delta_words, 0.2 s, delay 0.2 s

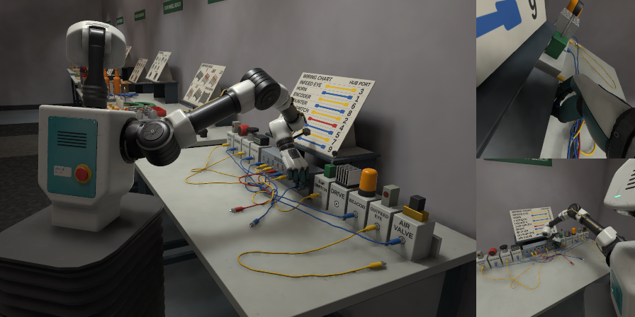R 238 472 1234, 11 99 4, 37 -1 -93, 8, tips 13 33 125, 23 56 125, 5 57 126, -10 43 56, -22 42 51. Base. Camera 522, 1 29 96, 100 -3 0

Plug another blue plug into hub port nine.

R left 1 up 2 tipaway 0 close 8t510529488i498486494m500486493r500500500l500500500 B500500500
